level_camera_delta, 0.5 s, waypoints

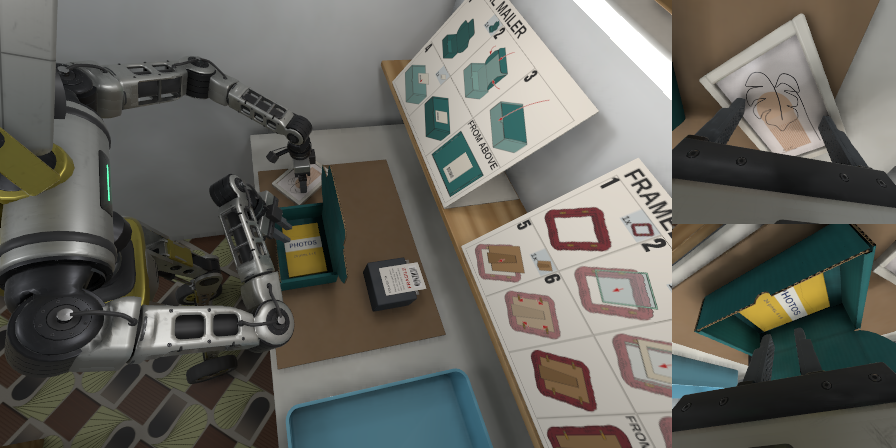R -61 741 367, 54 84 -2, 5 0 100, 27. L -32 829 618, 4 100 1, -17 0 99, 94. Base. Camera 865, 9 88 47, 100 -10 0

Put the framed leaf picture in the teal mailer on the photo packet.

R501500501500500500500 L451514477499490503501 B500500500
